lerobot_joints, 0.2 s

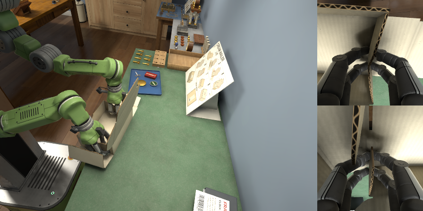R joints -18 -18 55 73 26 -109 -32, 532 -92 845, 37 -4 -93, 12 99 1, 0, tips 18 -4 147, 18 9 147, -18 6 147, -18 -8 146. L joints -9 -10 69 43 43 -124 -44, 530 124 846, 6 -1 -100, 12 99 0, 0, tips 18 6 145, 18 -7 146, -18 -7 145, -18 7 145. Torso joints 697. Base. Camera 716 -446 1495, 1 71 -70, 99 10 12
{"right_j1.pos": -17.8, "right_j2.pos": -18.4, "right_j3.pos": 55.3, "right_j4.pos": 72.6, "right_j5.pos": 26.1, "right_j6.pos": -108.5, "right_j7.pos": -31.6, "right_grip.pos": 0, "right_thumb_x.pos": 18.2, "right_thumb_y.pos": -4.2, "right_thumb_z.pos": 146.7, "right_index_x.pos": 18.4, "right_index_y.pos": 9.1, "right_index_z.pos": 146.7, "right_middle_x.pos": -18.4, "right_middle_y.pos": 5.6, "right_middle_z.pos": 147.0, "right_ring_x.pos": -18.4, "right_ring_y.pos": -8.0, "right_ring_z.pos": 145.8, "left_j1.pos": -9.5, "left_j2.pos": -9.9, "left_j3.pos": 69.5, "left_j4.pos": 43.5, "left_j5.pos": 42.8, "left_j6.pos": -123.6, "left_j7.pos": -44.2, "left_grip.pos": 0, "left_thumb_x.pos": 17.8, "left_thumb_y.pos": 6.4, "left_thumb_z.pos": 145.5, "left_index_x.pos": 18.4, "left_index_y.pos": -7.4, "left_index_z.pos": 145.9, "left_middle_x.pos": -18.4, "left_middle_y.pos": -6.9, "left_middle_z.pos": 145.1, "left_ring_x.pos": -18.4, "left_ring_y.pos": 6.7, "left_ring_z.pos": 145.2, "t1.pos": 697.3, "forward.pos": 0.0, "left.pos": 0.0, "turn_left.pos": 0.0}

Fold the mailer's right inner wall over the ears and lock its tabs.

{"right_j1.pos": -15.9, "right_j2.pos": -17.6, "right_j3.pos": 54.5, "right_j4.pos": 72.2, "right_j5.pos": 27.3, "right_j6.pos": -107.8, "right_j7.pos": -36.0, "right_grip.pos": 0, "right_thumb_x.pos": 18.6, "right_thumb_y.pos": 6.0, "right_thumb_z.pos": 141.7, "right_index_x.pos": 18.4, "right_index_y.pos": -9.3, "right_index_z.pos": 137.7, "right_middle_x.pos": -18.4, "right_middle_y.pos": -10.9, "right_middle_z.pos": 138.9, "right_ring_x.pos": -18.4, "right_ring_y.pos": 8.0, "right_ring_z.pos": 138.0, "left_j1.pos": -10.4, "left_j2.pos": -11.0, "left_j3.pos": 69.9, "left_j4.pos": 43.3, "left_j5.pos": 42.6, "left_j6.pos": -123.1, "left_j7.pos": -41.0, "left_grip.pos": 0, "left_thumb_x.pos": 18.3, "left_thumb_y.pos": -3.5, "left_thumb_z.pos": 140.4, "left_index_x.pos": 18.4, "left_index_y.pos": 8.0, "left_index_z.pos": 138.4, "left_middle_x.pos": -18.4, "left_middle_y.pos": 8.4, "left_middle_z.pos": 138.4, "left_ring_x.pos": -18.4, "left_ring_y.pos": -8.6, "left_ring_z.pos": 138.2, "t1.pos": 697.2, "forward.pos": 0.0, "left.pos": -0.1, "turn_left.pos": 0.0}
